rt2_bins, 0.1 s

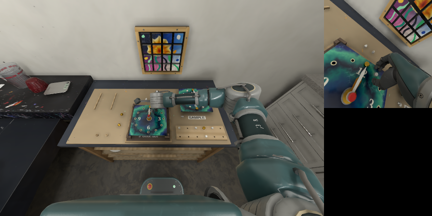R 554 35 871, 0 1 -100, 100 0 0, 28, tips 15 24 124, 24 66 125, 6 68 125, -10 41 60, -22 40 54. Base. Head 0 54. Camera 127 -2 1453, 59 0 -81, 0 -100 0

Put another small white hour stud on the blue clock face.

0 128 128 132 128 128 128 180 128 128 128 128 128 128 128 128 128 128 128 130 128 128 130 128 128 128 128 128
